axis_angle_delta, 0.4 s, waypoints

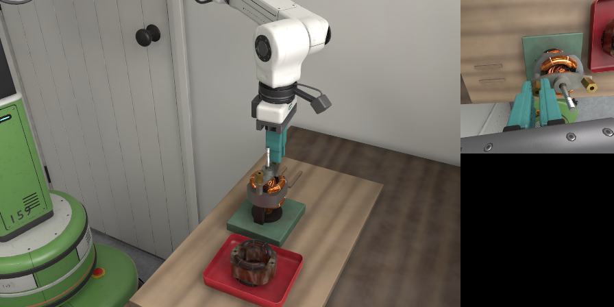R 756 246 166, 0 0 -100, 33 -95 0, 12. Camera 1235 -386 677, -58 61 -54, 74 68 -3

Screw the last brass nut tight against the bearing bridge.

position: 0.0 0.0 0.0; rotation: -0.01 -0.01 -1.00 2.7; gripper: 2.7
